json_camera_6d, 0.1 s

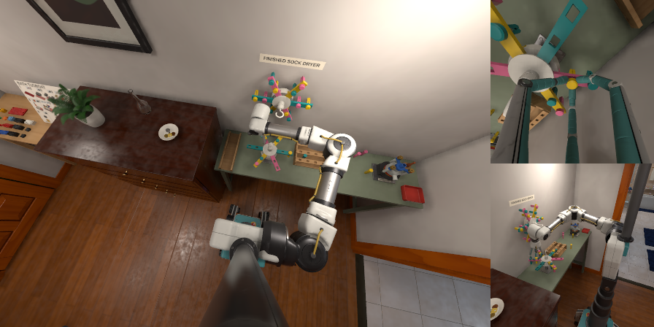R 128 -164 1050, 19 25 95, 1 -97 25, 17, tips 0 -15 198, 12 8 199, -13 8 199. Base. Camera 1853, 0 -36 -93
{"arm": {"position": [0.128, -0.164, 1.050], "rotation": [-0.982, 0.035, 0.186, 0.012, -0.969, 0.248], "gripper": 0.017, "thumb": [0.000, -0.015, 0.198], "index": [0.012, 0.008, 0.199], "middle": [-0.013, 0.008, 0.199]}, "base": [0.000, 0.000, 0.000]}

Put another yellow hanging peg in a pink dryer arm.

{"arm": {"position": [0.128, -0.163, 1.053], "rotation": [-0.982, 0.034, 0.186, 0.014, -0.968, 0.251], "gripper": 0.002, "thumb": [0.000, -0.007, 0.195], "index": [0.000, 0.000, 0.194], "middle": [-0.001, 0.001, 0.194]}, "base": [0.000, 0.000, 0.000]}
